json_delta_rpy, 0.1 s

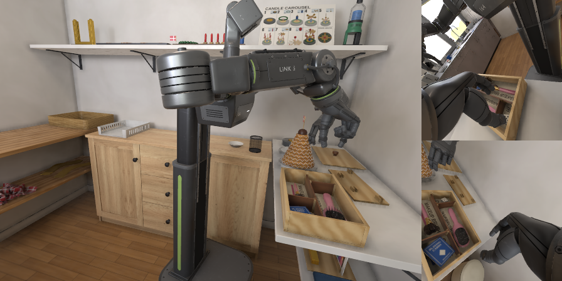R 436 -223 281, -1 1 -100, 83 56 0, 21, tips 12 16 104, 12 62 105, 5 37 62, -8 34 55, -18 33 50. L 409 133 199, 1 -1 -100, 44 90 0, 52, tips 12 -7 105, 20 -72 106, 5 -71 105, -9 -34 55, -18 -33 50. Base. Camera 377 -831 422, -41 87 -27, 90 44 4

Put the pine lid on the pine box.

{"left": {"position": {"x": 4.3, "y": 16.4, "z": 0.4}, "rotation": {"roll": -0.2, "pitch": 0.1, "yaw": 6.2}, "grip": 0.64}}
